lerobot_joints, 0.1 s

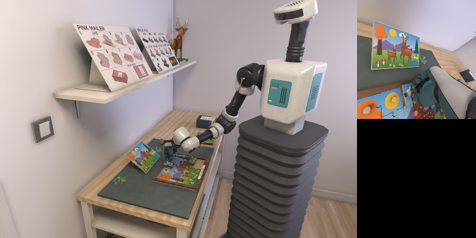R joints -11 24 101 -12 -99 105, 281 -467 69, 0 -1 -100, -23 -97 1, 4, tips 15 37 124, 24 55 125, 7 57 125, -10 41 59, -21 40 53. Torso joints 431. Base. Camera 971 403 742, -61 -71 -36, -76 65 1
{"j1.pos": -10.7, "j2.pos": 24.5, "j3.pos": 100.7, "j4.pos": -12.1, "j5.pos": -99.4, "j6.pos": 105.0, "grip.pos": 4, "thumb_x.pos": 15.1, "thumb_y.pos": 37.1, "thumb_z.pos": 124.2, "index_x.pos": 24.4, "index_y.pos": 55.2, "index_z.pos": 125.3, "middle_x.pos": 6.7, "middle_y.pos": 56.8, "middle_z.pos": 125.2, "ring_x.pos": -9.8, "ring_y.pos": 40.8, "ring_z.pos": 59.1, "little_x.pos": -21.4, "little_y.pos": 40.2, "little_z.pos": 53.3, "t1.pos": 431.0, "forward.pos": 0.0, "left.pos": 0.0, "turn_left.pos": 0.0}

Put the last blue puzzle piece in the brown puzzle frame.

{"j1.pos": -10.6, "j2.pos": 23.6, "j3.pos": 98.4, "j4.pos": -12.9, "j5.pos": -97.7, "j6.pos": 105.3, "grip.pos": 0, "thumb_x.pos": 15.9, "thumb_y.pos": 44.0, "thumb_z.pos": 122.3, "index_x.pos": 23.5, "index_y.pos": 51.9, "index_z.pos": 124.3, "middle_x.pos": 6.6, "middle_y.pos": 53.9, "middle_z.pos": 124.0, "ring_x.pos": -9.9, "ring_y.pos": 40.6, "ring_z.pos": 59.7, "little_x.pos": -21.0, "little_y.pos": 40.2, "little_z.pos": 53.2, "t1.pos": 431.0, "forward.pos": -0.1, "left.pos": 0.0, "turn_left.pos": 0.0}
